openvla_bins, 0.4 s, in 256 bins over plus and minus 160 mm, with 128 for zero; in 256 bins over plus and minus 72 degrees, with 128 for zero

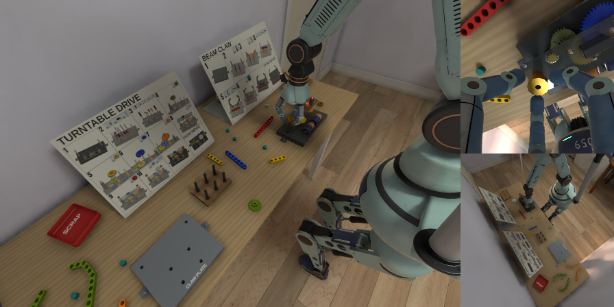R 224 -133 800, 6 64 76, 98 10 -17, 32, tips 0 -24 147, 21 12 146, -21 12 146. Base. Camera 1355, -6 -65 -76

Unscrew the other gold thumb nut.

128 128 128 130 149 153 58 128 128 128 128 128 128 128 128 128 128 128 128
